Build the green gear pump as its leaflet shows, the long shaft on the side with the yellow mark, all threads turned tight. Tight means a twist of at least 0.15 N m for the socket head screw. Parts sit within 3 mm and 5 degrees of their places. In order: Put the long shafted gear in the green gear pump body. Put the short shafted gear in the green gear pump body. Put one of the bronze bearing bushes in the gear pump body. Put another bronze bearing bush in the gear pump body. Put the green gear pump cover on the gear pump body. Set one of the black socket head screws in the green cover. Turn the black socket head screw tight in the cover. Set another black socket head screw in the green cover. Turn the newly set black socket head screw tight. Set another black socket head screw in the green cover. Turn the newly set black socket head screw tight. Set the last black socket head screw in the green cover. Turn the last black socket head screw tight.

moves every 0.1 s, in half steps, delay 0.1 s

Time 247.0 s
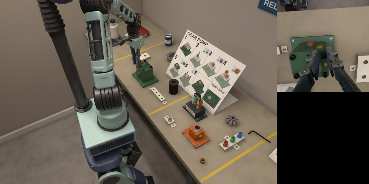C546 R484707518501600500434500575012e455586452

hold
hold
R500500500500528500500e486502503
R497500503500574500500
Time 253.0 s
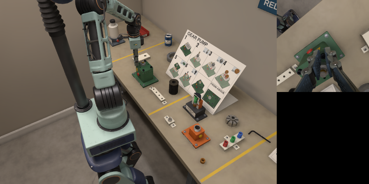C546 R484707519500600500498500600012e449588454

R503500506500618500500
R503500506500618500500
R503500506500592500500
R501500504500544500500
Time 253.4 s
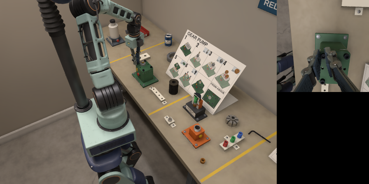C546 R484707520500600500577500564012e441592458

hold
hold
R499500501500498500510
R499500501500498500507
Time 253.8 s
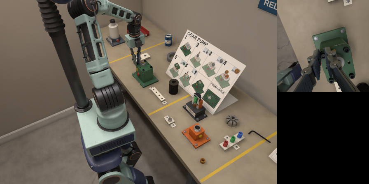C546 R485707520500600500588500548012e440593459

hold
hold
R501500499500492500500
R499500499500450500500e508494494
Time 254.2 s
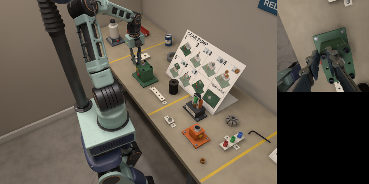C546 R484707520500600500588500548019e440593459

R496500496500406500500
R497500494500386500500
R498498493500382500500
R500498494500382500500
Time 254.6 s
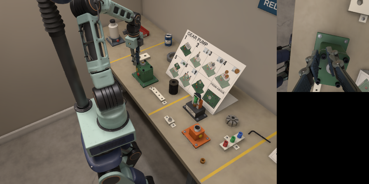C546 R484707520500600500546500589019e445590457

R498500493500384500500
R501500493501384501500e528488488
R503500494501390501481
R503500497500434500500
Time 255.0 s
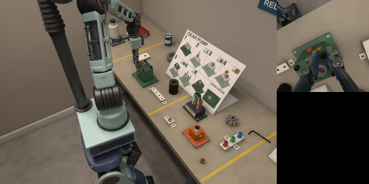C546 R484707518500600500459500591019e452587453

R501500499500478500500
hold
hold
hold
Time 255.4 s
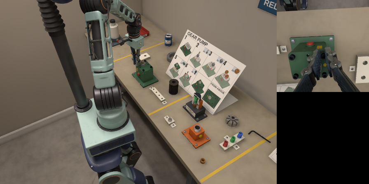C546 R484707518500600500434500575012e454586452

R500500500500508500500
R499500501500550500500
R499500504500594500500
R499500504500612500500
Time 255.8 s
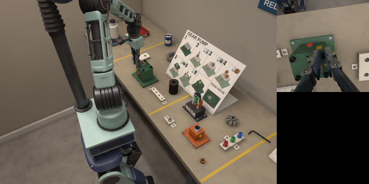C546 R484707518500600500455500589011e452587453

R500500506500618500500e462516516
R502500507499616501500
R502500507499620499500
R503500506499618499500
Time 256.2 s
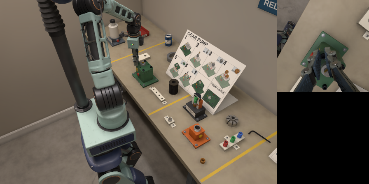C546 R484707519499600500531500595011e446590456

R504500504500608500510
R503500503500568500507
hold
hold
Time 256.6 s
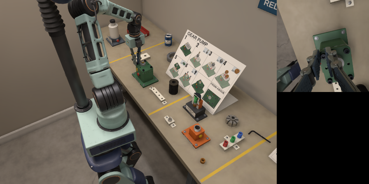C546 R485707520499600500587500549018e440593459

R500500500500492500500
R499500499500450500500e508494494
R496500496501406499500
R497500494501388499500
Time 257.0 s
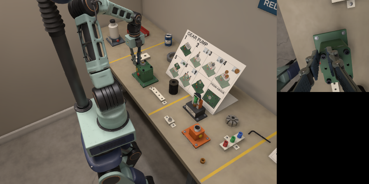C546 R484707520500600500578500562018e441592458

R498498493500384500500
R498500493500382500500
R498500493500380500500
R503500494500382500500e527490490
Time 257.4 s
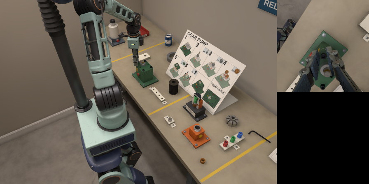C546 R484707519500600500503500600018e449588455

R504498496500392500481
R501500496500432500500
hold
hold
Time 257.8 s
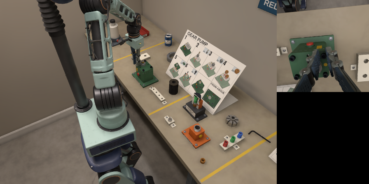C546 R484707518500600501435500576012e454586452

hold
hold
R500500500499508501500
R499500501499550501500
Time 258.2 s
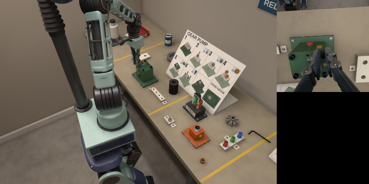C546 R484707518500600501434500575011e454586452

R497500503500594500500
R497500506499612499500
R499500507499616499500e462516516
R500500506500616500500
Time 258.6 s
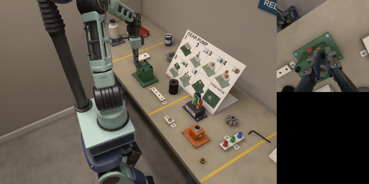C546 R484707519500600500487500599011e450588454

R502500507500620500500
R503500506500618500500e461518517
R503500506500608500510
R501500504499566499507
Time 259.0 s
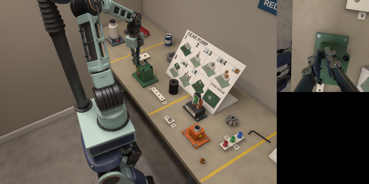C546 R484707520499600500576500565011e440593459

R501500501500524497500
hold
R501500499500492500500
R499500499500450500500
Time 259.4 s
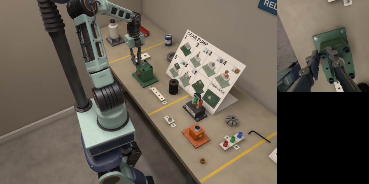C546 R485707520500600500587500549019e439593459

R497500497500406500500
R496500493500386500500
R496500493500380500500
R498498493500384500500e531488485
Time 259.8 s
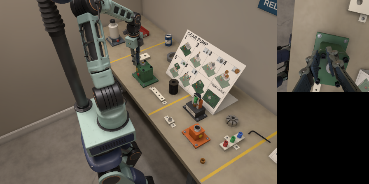C546 R484707520500600500545500589019e445590456

R501498493500382500500
R503500494500382500500
R503500494500388500481
R503500497499432501500
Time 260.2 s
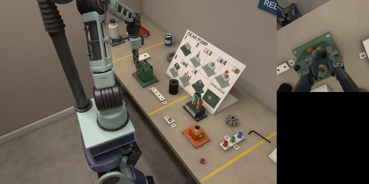C546 R484707518501600500460500591018e452587453

R500500500499476501500
R500500500500496500500
hold
hold
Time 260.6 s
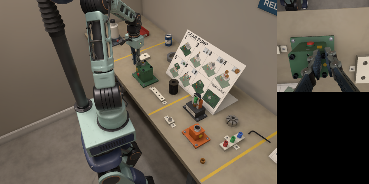C546 R484707518500600500433500574012e455586452

R500500500500510500500
R499500501500550500500e482504507
R499500504500594500500
R497502506500614500500
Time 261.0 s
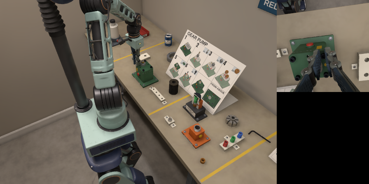C546 R484707518500600500446500584011e453587453

R500502506500618500500
R502502507500620500500e462518516
R502502507500618500500
R503502506499618499500
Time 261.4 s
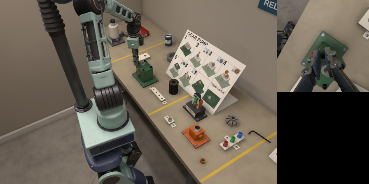C546 R484707519500600500531500595011e446590456

R504502504499608499500
R503502503500568500500
R501500501500524500500
hold
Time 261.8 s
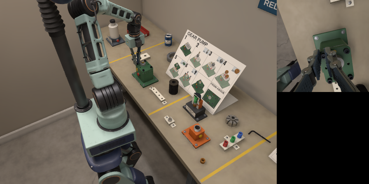C546 R485707520500600500587500549011e440593459

hold
R500500500500500500510
R500500500500500500507
hold
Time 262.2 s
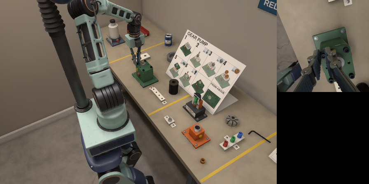C546 R485707520500600500588500548013e440593459

hold
hold
hold
R500500500500492500500
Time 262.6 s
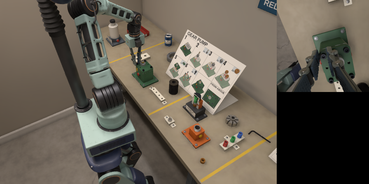C546 R485707520500600500588500548019e440593459

R499502499500450500500
R496500496500406500500e522486488
R497500494500388500500
R497500494500382500500
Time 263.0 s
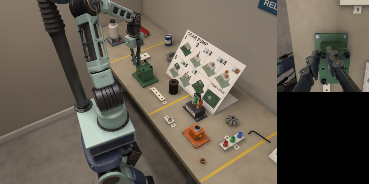C546 R484707520500600500564500576019e443591457

R500500494501382501500
R500500492501382501500
R501498493500382500500e528488488
R503498494500390500481
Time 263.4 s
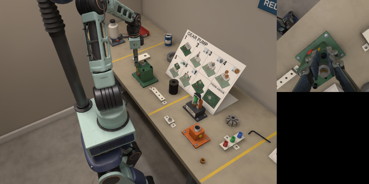C546 R484707518500600500470500595019e452587453

R503500497500432500500
R501500499500476500500
hold
hold
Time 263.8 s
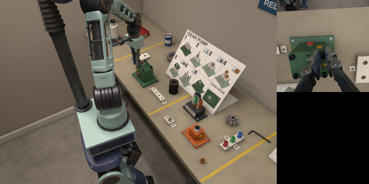C546 R484707518500600500434500575012e454586452

hold
R500500500500508500500
R499500501500550500500
R499500504500594500500
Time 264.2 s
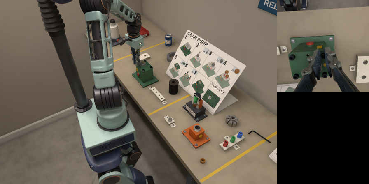C546 R484707518500600500435500576011e454586453

R497500506500614500500e465512513
R500500506500618500500
R500500506500618500500
R502500507500618500500
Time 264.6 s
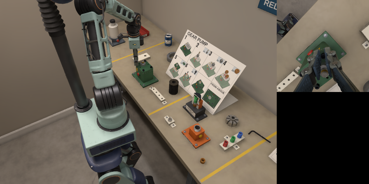C546 R484707519500600500509500600011e448589455

R503500506500618500500e461522517
R504500504499608499510
R503500503499568499508
hold
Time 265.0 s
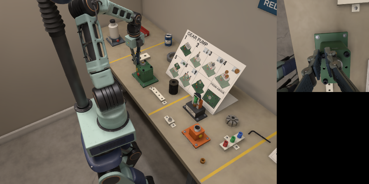C546 R484707520500600500582500558012e440593458

hold
R500502500500490500500
R499500499500450500500
R497500497500406500500
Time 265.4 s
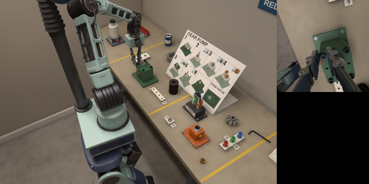C546 R484707520500600500584500555019e441593458

R497500494500386500500
R496500493500384500500
R497500494501384501500e530484484
R501500493501382501500
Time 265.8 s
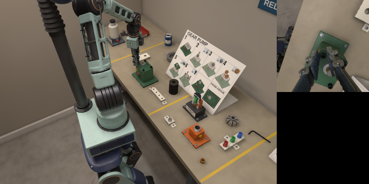C546 R484707519500600500514500599019e448589455

R503500491500382500500
R503498494500388500481
R503500497500430500500
R501500499500476500500
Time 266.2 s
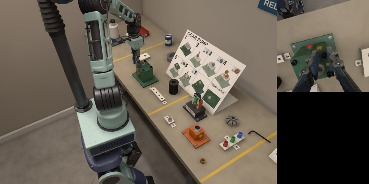C546 R484707518500600500437500577016e455587452

hold
hold
hold
R500500500500510500500
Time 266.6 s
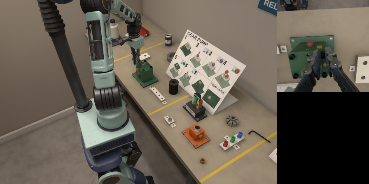C546 R484707518500600500433500575011e455586452

R499500501500550500500
R497500503500594500500e469508512
R497500506500614500500
R499500507500618500500
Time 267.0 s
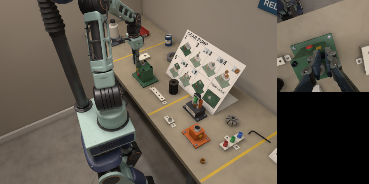C546 R484707518500600500465500594011e452587453

R500500506500618500500
R502500507500618500500
R503500506500618500500e461522517
R503500506500610500510
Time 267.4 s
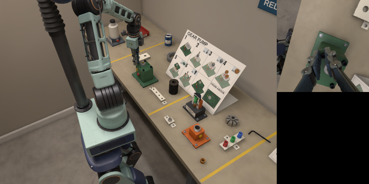C546 R484707520500600500561500579011e442591458

R503500503500568500507
hold
hold
R499500501499492499500
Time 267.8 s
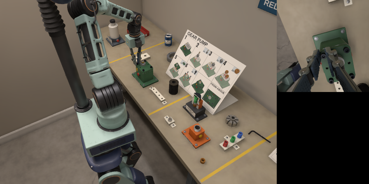C546 R485707520499600500588500548017e440593459

R499500499499456499500
R499500496500418500500
R497500494501402501500
R497500494500398500500
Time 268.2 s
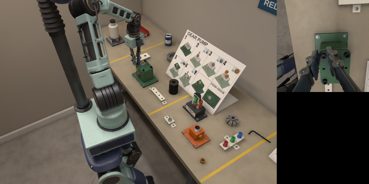C546 R484707520500600500568500574018e443592458

R499500496500396500500e525486488
R500500494500398500500
R501500493500400500500
R501500493500408500481
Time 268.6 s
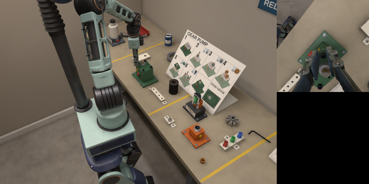C546 R484707519500600500496500600018e449588455

R500498497500442500500
R500500500500480500500
hold
hold
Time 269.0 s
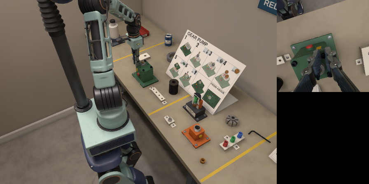C546 R484707518500600500453500588011e453587453

hold
R500500500500508500500
R500500503500548500500
R499500504500592500500e470512510
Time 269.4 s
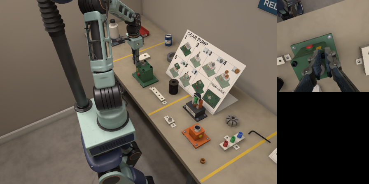C546 R484707518500600500455500589010e453587453

R500500506500612500500
R500500506500614500500
R503500506500616500500
R503500506500606500500e465516516
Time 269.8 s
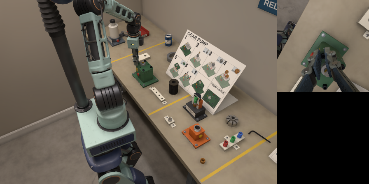C546 R484707519500600500531500595010e446590456

R501500504500566500500
hold
hold
R500502500501500499500
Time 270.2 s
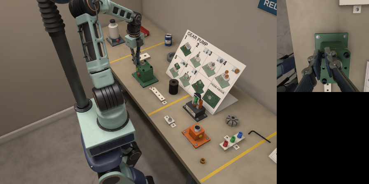C546 R484707520499600500573500568010e442592458

hold
hold
R500502500499500501510
R500502500500500500508
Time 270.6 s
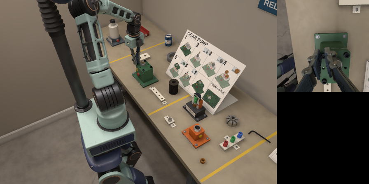C546 R484707520500600500573500568010e441592458

R500502500500500500500
hold
R500500500500492500500
R500500497500454500500
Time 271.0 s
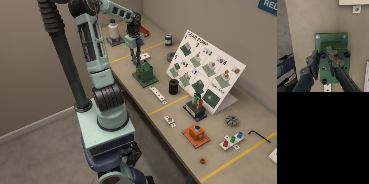C546 R484707520500600500573500568018e442592458

R500500494500414500500
R503500494500396500500
R503500494500392500500
R503502497500392500500
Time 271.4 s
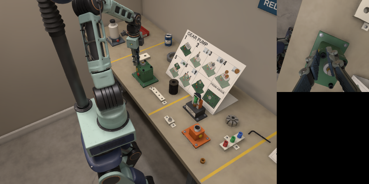C546 R484707519500600500528500596018e447589456

R504500499500398500481e524494493
R503500500500436500500
R500500500
hold
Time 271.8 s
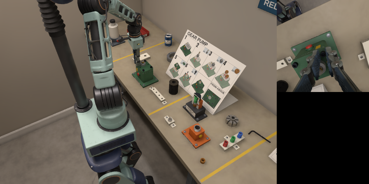C546 R485707519500600500461500592012e452588454

hold
hold
R500500500500506500500
R500500500500542500500
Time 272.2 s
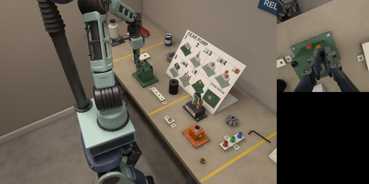C546 R485707519500600500461500592011e452588454

R499500501500582500500
R499500501500600500500
R499502501500600500500
R500502503500602500500e465514513
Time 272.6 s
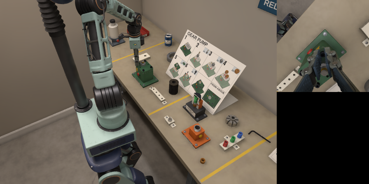C546 R485707519500600500509500600011e449589455

R500502503500596500500
R501502501500562500500
hold
hold
